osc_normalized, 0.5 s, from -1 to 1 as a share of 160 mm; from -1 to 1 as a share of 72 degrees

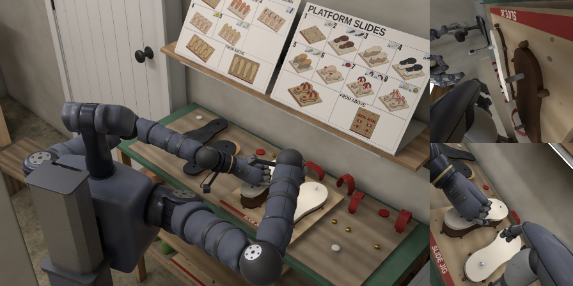R 315 -441 952, 0 0 -100, 99 14 0, 92, tips 15 -7 125, 23 100 125, 6 101 125, -10 40 66, -21 39 59. L 447 -348 879, 80 -39 -46, 44 90 0, 47, tips 15 -4 125, 16 -86 126, 7 -45 62, -10 -43 56, -22 -42 51. Base. Camera -837 -717 1991, 74 32 -59, 39 -92 -1

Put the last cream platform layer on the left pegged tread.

[0.000, 0.000, 0.000, 0.000, 0.000, 0.000, -0.91, 0.000, 0.000, 0.000, 0.000, 0.000, 0.000, 0.000, 0.000, 0.000, 0.000, 0.000, 0.000, 0.000, 0.000, 0.000, 0.000, -0.012, -0.015, -0.007, -0.018, -0.007, 0.33, 0.000, 0.000, 0.000, 0.000, 0.000, 0.000, 0.000, 0.000, 0.000, 0.000, 0.000, 0.000, 0.000, 0.000, 0.000, 0.000, 0.000, 0.000]
